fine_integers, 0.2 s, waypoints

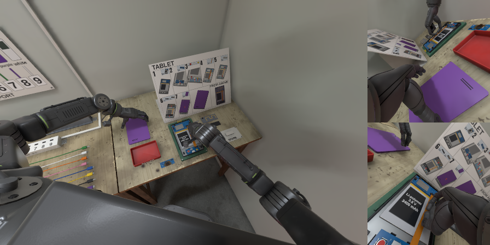R 485 58 21, 4 3 -100, 87 50 5, 0, tips 15 31 91, 17 47 92, 5 37 53, -8 35 47, -18 35 43. L 475 351 38, -2 -1 -100, -55 83 0, 81, tips 12 24 96, 18 -102 96, 3 -103 97, -10 -103 94, -24 -99 77. Base. Head 13 54. Camera 125 18 640, 56 13 -82, 22 -97 0
48466,5804,2074,15620,26994,688,0,1498,3096,9092,1667,4685,9241,547,3740,5307,-806,3542,4720,-1825,3504,4287,47546,35120,3759,9029,-29825,118,8060,1214,2379,9554,1762,-10201,9622,347,-10321,9710,-1025,-10309,9405,-2384,-9894,7696,0,0,0,2248,9498

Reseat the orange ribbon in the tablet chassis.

48425,5847,2007,15602,26998,688,0,1698,3993,8592,1735,3812,8710,547,3690,5370,-904,3640,4720,-1800,3506,4281,47494,35127,3784,9031,-29828,119,8060,1220,2391,9549,1762,-10206,9617,348,-10331,9708,-1028,-10306,9410,-2399,-9996,7569,5,4,0,2242,9500
